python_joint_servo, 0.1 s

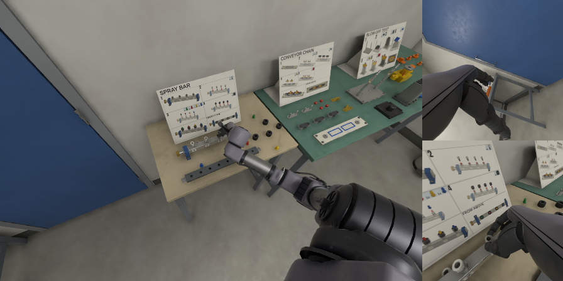R joints -6 31 100 -3 -64 111, 485 -506 937, 57 18 -81, 11 -98 -14, 4, tips 16 34 124, 22 61 125, 5 45 63, -12 43 56, -28 40 51. L joints -10 24 110 154 41 -161, 503 376 929, 42 55 -72, -89 9 -45, 96, tips 15 12 123, 26 -105 124, 5 -106 125, -16 -106 122, -40 -102 103. Torso joints 554. Base. Head -53 56. Camera 203 -57 1655, 34 -44 -83, -80 -60 0
right.servo_j([-0.108, 0.536, 1.745, -0.049, -1.110, 1.929])
right.gripper.move(0.004)
right.move_thumb(0.016, 0.034, 0.124)
right.move_index(0.022, 0.061, 0.125)
right.move_middle(0.005, 0.045, 0.063)
right.move_ring(-0.012, 0.043, 0.056)
right.move_little(-0.028, 0.040, 0.051)
left.servo_j([-0.172, 0.420, 1.919, 2.689, 0.717, -2.806])
left.gripper.move(0.096)
left.move_thumb(0.015, 0.012, 0.123)
left.move_index(0.026, -0.105, 0.124)
left.move_middle(0.005, -0.106, 0.125)
left.move_ring(-0.016, -0.106, 0.122)
left.move_little(-0.040, -0.102, 0.103)
torso.move(0.554)
base.move(0.000, 0.000, 0.000)
head.move(-0.923, 0.979)

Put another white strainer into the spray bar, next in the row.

right.servo_j([-0.107, 0.528, 1.730, -0.057, -1.095, 1.929])
right.gripper.move(0.000)
right.move_thumb(0.018, 0.046, 0.121)
right.move_index(0.021, 0.051, 0.122)
right.move_little(-0.027, 0.040, 0.051)
